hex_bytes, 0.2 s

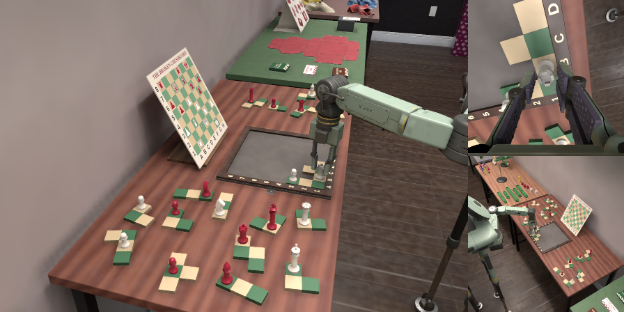R 268 666 1023, 0 100 0, 85 0 -53, 30. Base. Camera 731, 0 53 85, 100 -1 0

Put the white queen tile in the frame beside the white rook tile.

7F28076B38057FE7E4AB5800800800
